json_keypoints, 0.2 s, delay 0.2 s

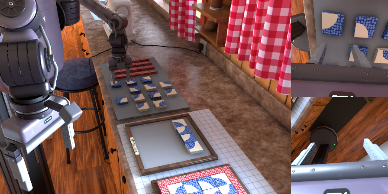R 468 -335 360, 0 0 -100, 0 -100 0, 110. L 135 467 63, 1 0 -100, 75 66 0, 60. Base. Camera 826 -625 762, -39 76 -53, 90 44 -2
{"right": {"points": [467.9, -335.5, 480.5, 467.6, -270.4, 360.5, 467.6, -400.4, 360.4]}, "left": {"points": [134.9, 467.5, 183.4, 165.3, 493.5, 63.5, 105.6, 440.8, 63.3]}, "base": [0.0, 0.0, 0.000]}

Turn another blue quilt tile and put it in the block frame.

{"right": {"points": [468.2, -335.3, 480.9, 467.8, -270.3, 360.9, 467.9, -400.3, 360.9]}, "left": {"points": [94.2, 485.8, 170.2, 124.6, 511.9, 50.3, 64.8, 459.3, 50.1]}, "base": [-0.1, 0.1, 0.000]}
